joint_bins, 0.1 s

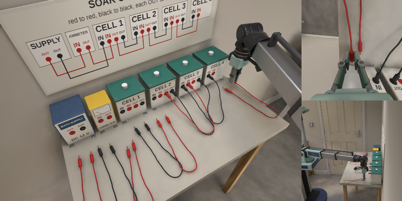R joints 21 95 204 222 0 -95 -29, 872 -322 56, 0 0 -100, -13 99 0, 11. Torso joints 565. Base. Camera 441 306 629, 64 -29 -72, -47 -88 -6

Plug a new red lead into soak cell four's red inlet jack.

124 129 129 129 128 128 139 0 128 128 128 128
